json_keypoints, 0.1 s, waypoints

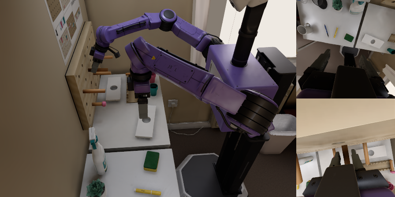R 702 -256 1060, 43 0 -90, 0 -100 0, 37. L 459 185 1187, 0 0 -100, 0 -100 0, 94. Base. Camera 467 749 1723, -4 -74 -67, -100 7 -2
{"right": {"points": [651.1, -255.6, 1168.8, 702.4, -227.5, 1060.3, 702.4, -284.1, 1060.4]}, "left": {"points": [458.7, 184.6, 1307.2, 458.7, 127.6, 1187.2, 458.6, 241.6, 1187.2]}, "base": [0.0, 0.0, 0.000]}

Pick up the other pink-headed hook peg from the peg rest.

{"right": {"points": [609.1, -312.4, 1195.9, 659.8, -284.0, 1087.1, 659.7, -340.5, 1087.0]}, "left": {"points": [457.7, 184.7, 1307.5, 457.9, 127.7, 1187.5, 457.8, 241.7, 1187.5]}, "base": [-0.1, 0.0, 0.000]}
